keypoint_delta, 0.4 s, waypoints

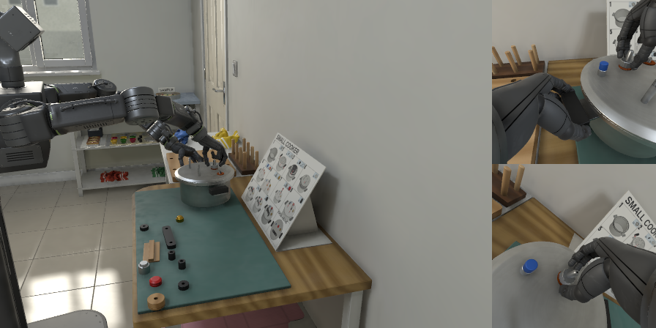R -117 485 1394, -1 100 0, 99 1 15, 32, tips 13 17 104, 19 62 105, 5 62 105, -8 33 53, -18 33 48. L -216 533 1486, 27 77 -58, -90 0 -43, 61, tips 13 -10 105, 17 -83 105, 3 -84 105, -11 -80 102, -23 -79 90. Base. Camera 624, 0 33 94, 100 0 0

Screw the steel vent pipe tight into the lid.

R500501501528500456473501543t500499500i501502500m500501501r500500502l500500502 L500500500515500507485500492t500490499i500507501m500503500r500502500l500500500 B500500500
